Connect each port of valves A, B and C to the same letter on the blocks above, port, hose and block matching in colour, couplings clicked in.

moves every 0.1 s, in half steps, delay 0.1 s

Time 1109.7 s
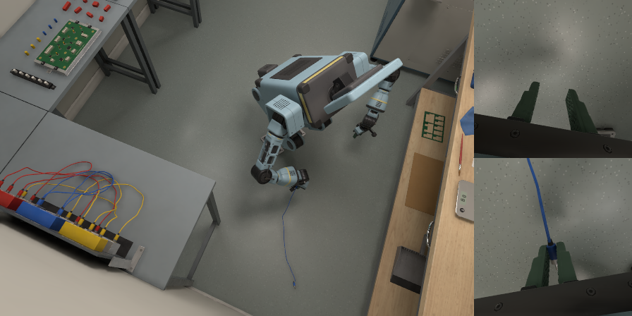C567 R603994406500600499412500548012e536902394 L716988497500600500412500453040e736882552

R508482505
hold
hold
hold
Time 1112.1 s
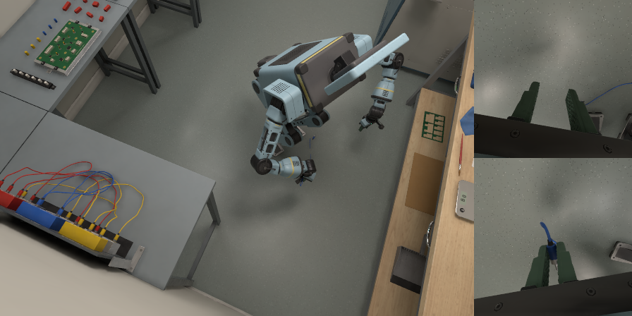C567 R606960407501600499412501548012e534876400 L717960497500600500412500453040e730857556

R500458500e501458510 L500460500e492460502
R500460500e501458510 L500460500e492460502
R502458501e501458510 L501456498e493458503
R500458500e500458507 L501458498e493460503
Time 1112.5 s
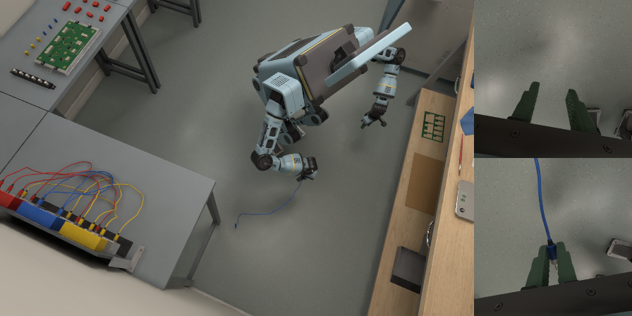C567 R606951406500600499412501548012e534866402 L717951497500600500412500453040e729848557

R500460500e500458507 L500462500e493462503
R500462500e500460507 L499462502e493462500
R500462500e500460507 L500462500e494460501
R498462499e500460507 L500462500e494462501
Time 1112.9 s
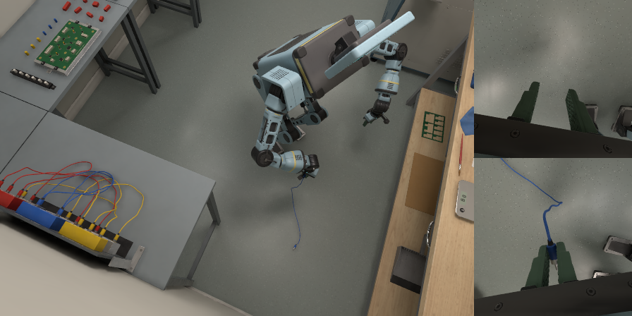C567 R606942407501600499412501548012e535857404 L717942497501600500412500453040e727840557

R500458500e498460506 L500458500e493460503
R500456500e500460507 L500458500e495460504
R500460500e501460506 L500460500e494462501
R500460500e499460504 L500458500e496462502
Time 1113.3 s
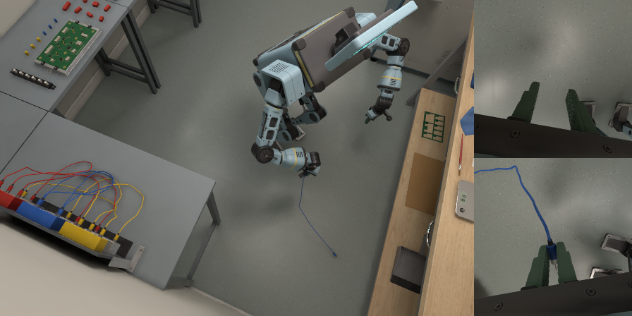C567 R606933406501600499412501548012e534848405 L717933497500600500412500453040e726831558

R502458501e499462504 L500458500e496462502
R500460500e499462504 L500462500e496462502
R500462500e499462504 L500464500e494464501
R500460500e499462504 L500460500e496462502
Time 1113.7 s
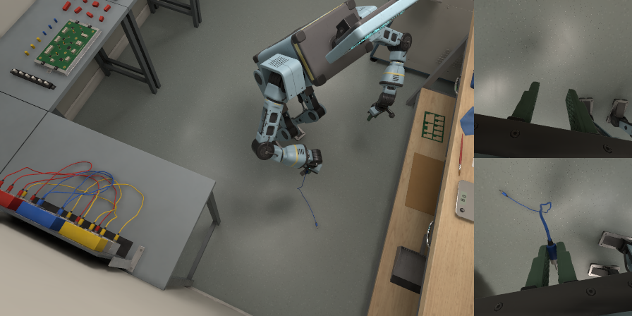C567 R606925407501600499412501548012e534840406 L717925497501600500412500453040e725823558

R500458500e498460503 L501456498e498460503
R498460499e499460504 L501458498e496462502
R498456499e499460504 L500458500e496460502
R501456498e501460503 L499458502e496460502
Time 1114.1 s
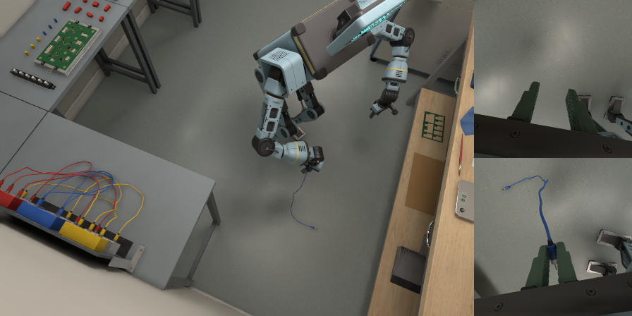C567 R606916406500600499412501548012e534831407 L717916497501600500412500453040e724815559

R503458499e501460503 L500458500e496462502
R502458501e501460503 L501458498e496462502
R500460500e499460504 L500460500e496462502
R500458500e499460504 L500458500e496460502
